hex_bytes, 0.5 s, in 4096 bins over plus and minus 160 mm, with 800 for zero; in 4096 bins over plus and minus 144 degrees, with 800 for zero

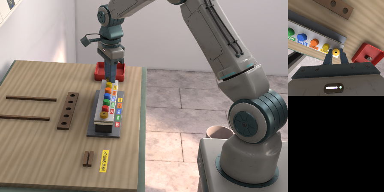R -78 702 1341, 0 100 0, -49 0 87, 23. Base. Camera 1661, 3 50 87, 100 -5 0

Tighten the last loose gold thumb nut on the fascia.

8017F77E87FE7FF540A79800800800
